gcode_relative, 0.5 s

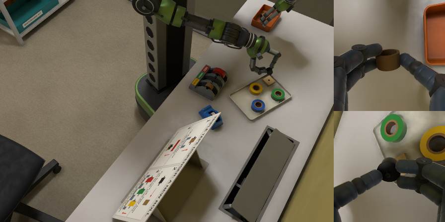R 466 71 91, 61 20 -77, -38 -77 -50, 16, tips 0 -17 130, 12 16 131, -12 16 131. L 265 264 103, -28 -36 -89, -14 93 -33, 23, tips 0 21 145, 12 -18 146, -12 -22 146. Base. Camera 888 -790 1127, -42 33 -85, 61 79 0

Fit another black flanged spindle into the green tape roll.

T1 G91 G1 X66.9 Y-8.9 Z-3.1 A-10.5 B27.9 C-3.3 S0.9
T2 G91 G1 X-33.5 Y67.5 Z-7.6 A7.1 B6.3 C-6.7 S8.4
T2 M100 (thumb) 0.0 -2.3 -0.7
T2 M100 (index) 0.0 2.0 -0.1
